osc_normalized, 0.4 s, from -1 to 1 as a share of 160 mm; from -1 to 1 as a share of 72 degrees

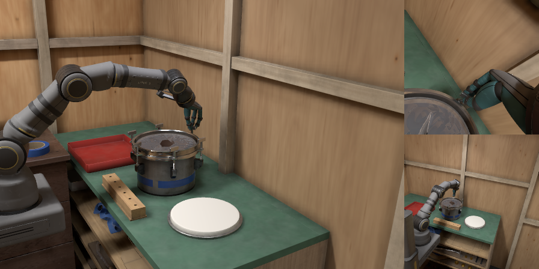R 659 9 182, 3 10 -99, 96 29 5, 2, tips 13 30 104, 20 43 106, 5 46 105. Base. Camera -51 -1180 618, 51 80 -32, 85 -53 2

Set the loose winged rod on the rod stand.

[0.002, -0.003, 0.110, -0.001, 0.001, 0.209, 1.00, 0.000, 0.000, 0.000, 0.000, 0.000, 0.000, 0.001, -0.008, 0.003, 0.000, 0.000, 0.000]
